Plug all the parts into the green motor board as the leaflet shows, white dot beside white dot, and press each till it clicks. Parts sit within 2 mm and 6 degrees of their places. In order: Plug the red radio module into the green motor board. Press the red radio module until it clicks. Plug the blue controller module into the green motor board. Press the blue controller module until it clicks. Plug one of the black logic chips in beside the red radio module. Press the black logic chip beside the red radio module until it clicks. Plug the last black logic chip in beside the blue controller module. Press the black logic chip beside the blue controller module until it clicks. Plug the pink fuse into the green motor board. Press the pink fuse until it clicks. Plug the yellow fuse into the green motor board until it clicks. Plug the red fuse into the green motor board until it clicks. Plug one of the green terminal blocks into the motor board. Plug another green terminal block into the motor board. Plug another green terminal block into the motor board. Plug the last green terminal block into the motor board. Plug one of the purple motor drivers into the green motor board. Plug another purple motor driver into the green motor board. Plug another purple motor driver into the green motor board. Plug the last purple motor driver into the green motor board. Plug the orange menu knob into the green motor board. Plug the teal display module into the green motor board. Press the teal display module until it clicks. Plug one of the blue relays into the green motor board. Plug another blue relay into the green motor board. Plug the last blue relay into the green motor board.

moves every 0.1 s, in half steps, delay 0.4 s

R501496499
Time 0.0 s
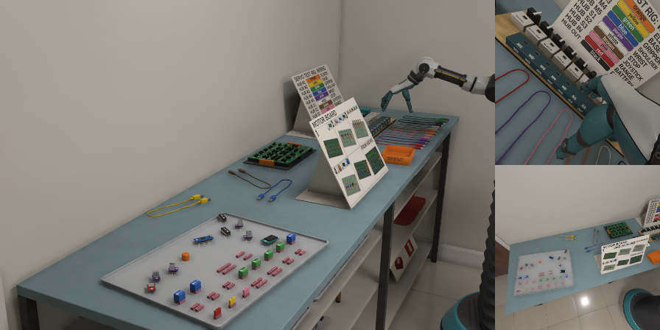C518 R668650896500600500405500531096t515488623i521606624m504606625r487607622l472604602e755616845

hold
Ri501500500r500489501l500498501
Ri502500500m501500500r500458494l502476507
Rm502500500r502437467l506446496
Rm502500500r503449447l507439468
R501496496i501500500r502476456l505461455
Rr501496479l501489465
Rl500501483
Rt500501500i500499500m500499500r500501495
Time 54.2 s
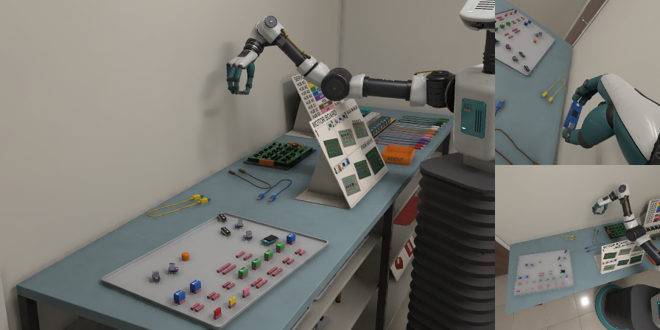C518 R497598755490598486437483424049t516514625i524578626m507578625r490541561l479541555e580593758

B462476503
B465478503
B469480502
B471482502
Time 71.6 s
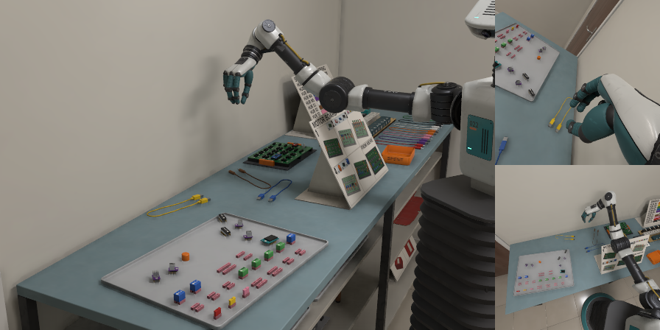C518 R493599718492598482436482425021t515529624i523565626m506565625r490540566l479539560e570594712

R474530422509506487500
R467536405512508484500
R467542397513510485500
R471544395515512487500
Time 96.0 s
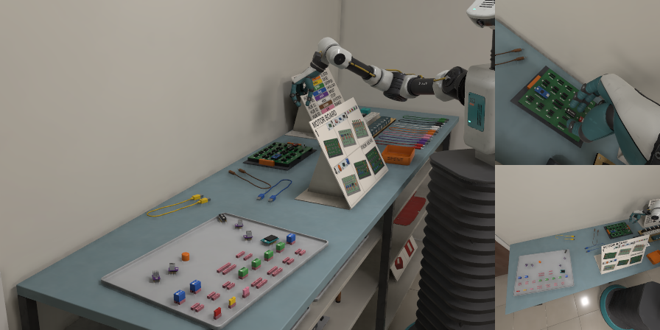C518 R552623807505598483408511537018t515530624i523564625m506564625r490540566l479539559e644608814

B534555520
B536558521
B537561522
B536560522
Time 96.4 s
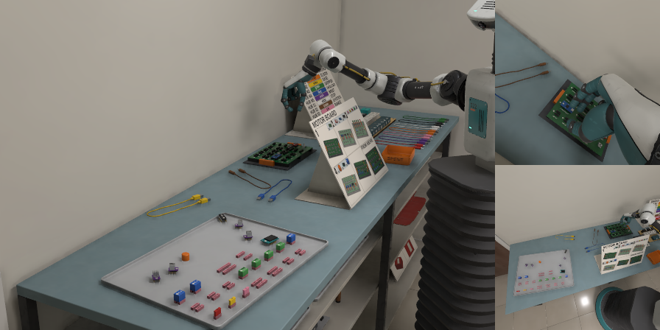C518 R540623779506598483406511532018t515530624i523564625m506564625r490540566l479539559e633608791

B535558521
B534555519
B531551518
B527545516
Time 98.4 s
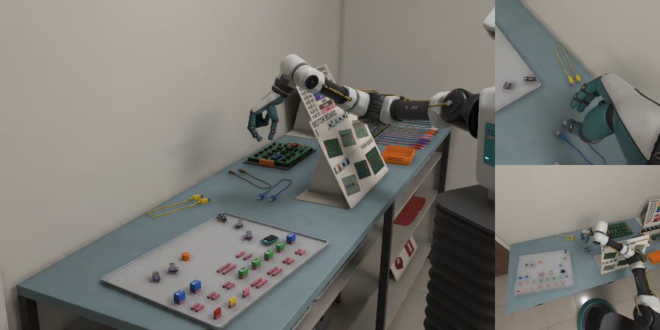C518 R512623693508598485402511519018t515530624i523564625m506564625r490540566l479539559e602608718

R453554403508476510500
R443554408506474508500
R435560414507472507500
R430566428507470507500
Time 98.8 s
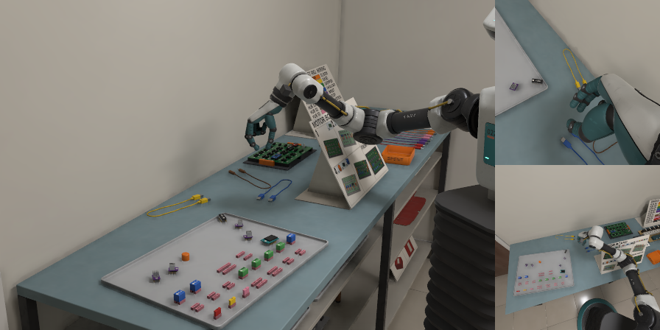C518 R507632679505599490400506508018t515530624i523564625m506564625r490540566l479539559e594626705

R429576444506468505500
R430582461506470505500
R438588479506474505500
R450586493506478505500
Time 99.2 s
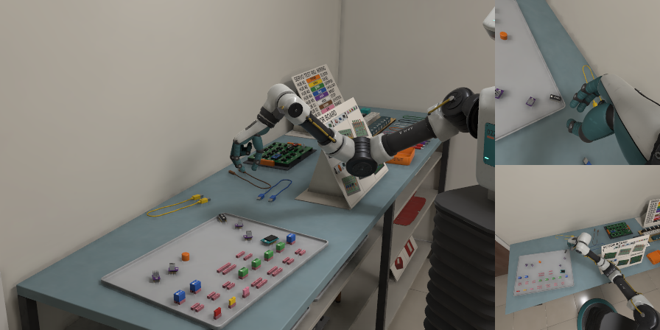C518 R495642666503600494400502492018t515530624i523564625m506564625r490540566l479539559e584638680

R466574502504486504500
R481554507503492506500
R493528507
R500510506
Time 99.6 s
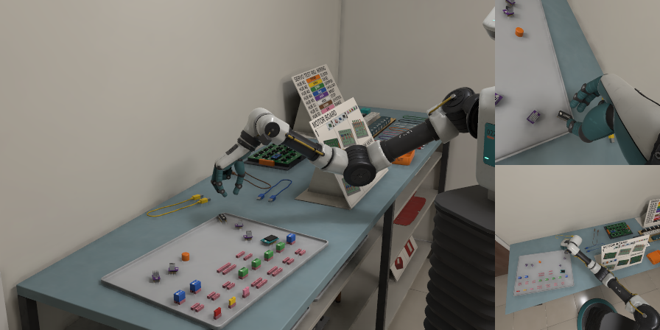C518 R482661660502600499404501472018t515530624i523564625m506564625r490540566l479539559e580638668

hold
R503496500500500500500
hold
hold
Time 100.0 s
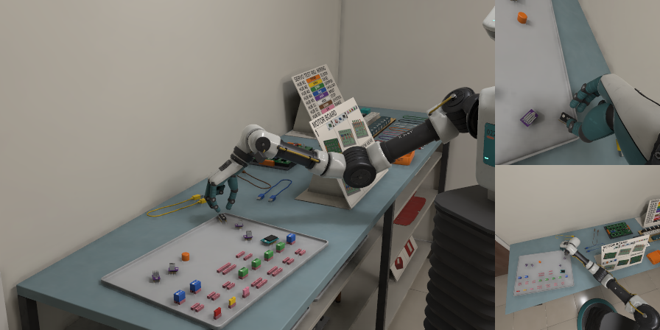C518 R480667661500600500405500470018t515530624i523564625m506564625r490540566l479539559e580639667

R504512498
R504526498
R504532498
R501524499
R504516498
R504510498
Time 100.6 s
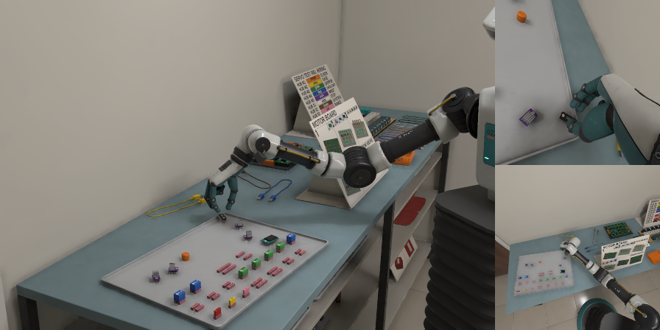C518 R480669661500600500405500470018t515530624i523564625m506564625r490540566l479539559e580640667

hold
hold
R503498500
hold
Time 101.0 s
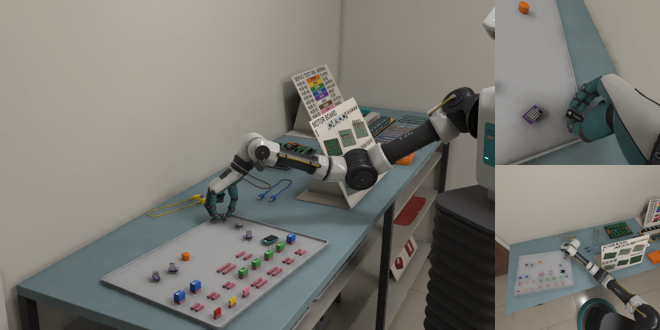C518 R480674661500600500405500470018t515530624i523564625m506564625r490540566l479539559e581641666

hold
Rt500504500i500496500m500495500
hold
Ri500496500m500495500
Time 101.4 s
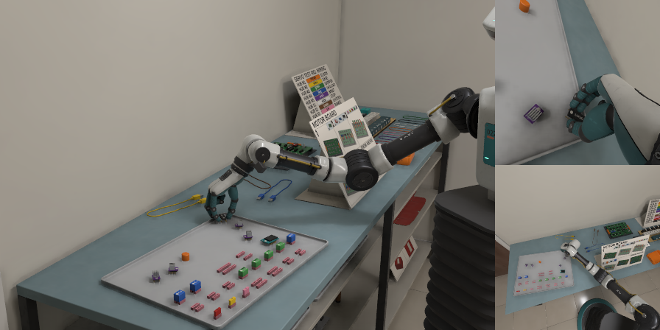C518 R480675661500600500405500470018t515530624i523564625m506564625r490540566l479539559e581641666

Rt500499500i500499500m500499500
Rt500504499i500498499m500498499r500500499
Rt501507498i500498499m500497498r500500497l500500498
R501492499l501500497
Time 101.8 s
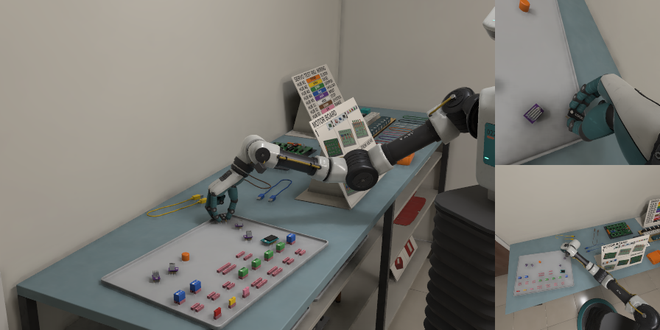C518 R480675661500600500405500470013t515533624i523561625m506561626r490540566l479539559e581641666

R501490499i500497499r500500497
R503482497r500500497l501501497
R504476498r500500497
R503464503499500499500r500500497l500500498
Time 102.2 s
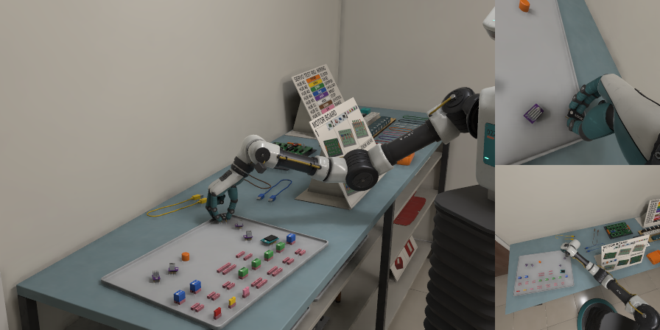C518 R480675661500600500405500470012t515533624i524560625m506560625r490540565l479539558e581641666

R502450507498502496500r500501497l500501498
R501432517498506493500
R501414528497508489500
R504404544495510487500
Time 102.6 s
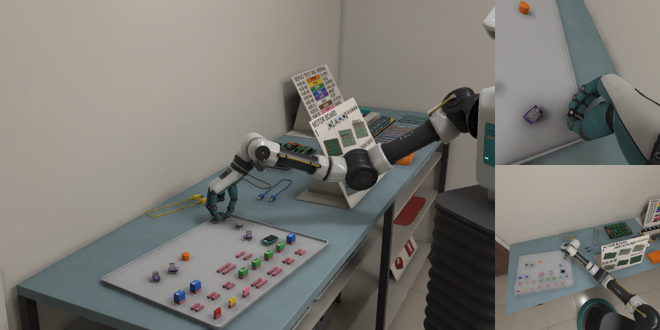C518 R480672661500600500405500470012t515533624i524560625m506560625r490540561l479540555e581640667

R507398555495512487500r499501499l500501499
R510398563494512489500
R515398567495512490500
R518404570494512492500
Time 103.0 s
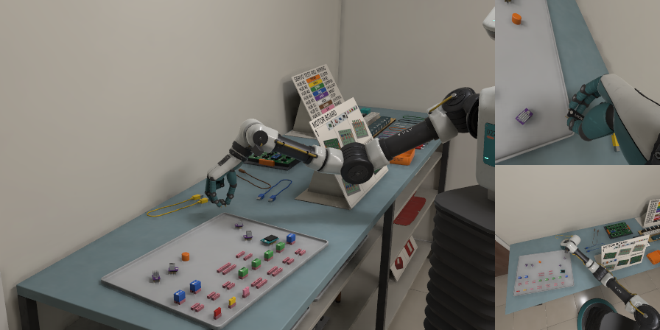C518 R480657666506600497404505474012t515533624i524560625m506560625r490541559l479541553e576632668

R522406574494512495500
R528410577493512496500
R532414578493510496500
R535416580493510496500
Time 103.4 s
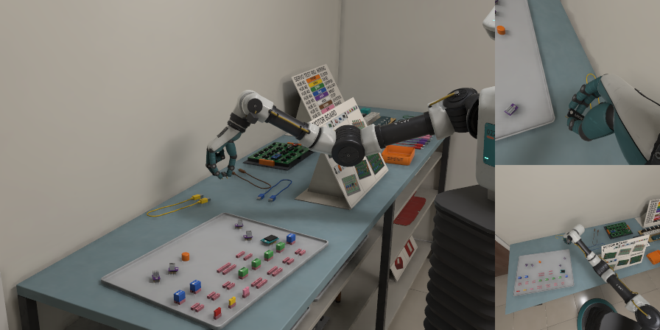C518 R482641677512599493402510481012t515533624i524560625m506560625r490541558l478542552e571619673

R539420582491510498500
R544424583492510500500
R547428586492510500500
R551432587493510502500
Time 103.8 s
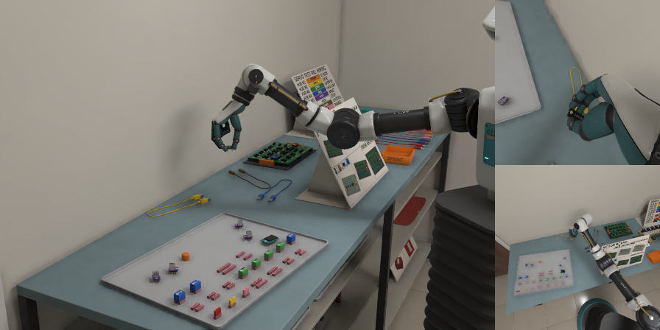C518 R486625691514598487402512488012t515533624i524560625m506560625r490542558l478542552e571608680

R555438585492510503500
R553444578492510503500
R549456566492508503500
R538468545494506503500
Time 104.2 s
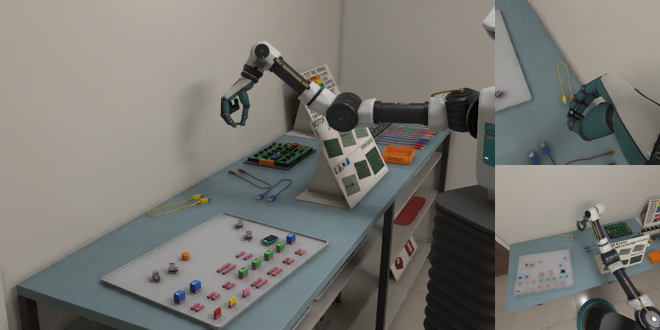C518 R495610710513597480401512494012t515533624i524560625m506560625r490542558l478542552e573598688

hold
R510492504
hold
hold
